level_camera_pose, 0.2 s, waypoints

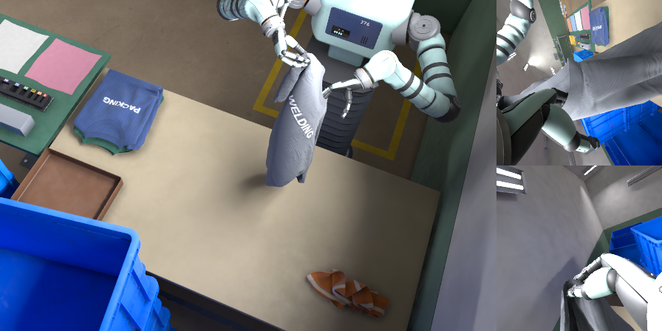R 206 1050 887, 89 30 -35, -37 -1 -93, 0, tips 12 30 106, 17 42 106, 2 41 107. L 312 1248 859, -30 50 -81, 94 0 -35, 55, tips 13 -6 104, 18 -73 105, 3 -73 105. Base. Camera 2671, 4 88 47, 100 -5 0
R552763472589530465463499407000t500500500i500500500m500500500 L578812465470550419594500465055t500500500i500500500m500500500 B500500500

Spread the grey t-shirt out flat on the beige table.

R552762472588530465463499407000t504536482i498478489m503487492 L582809468470553421593500464055
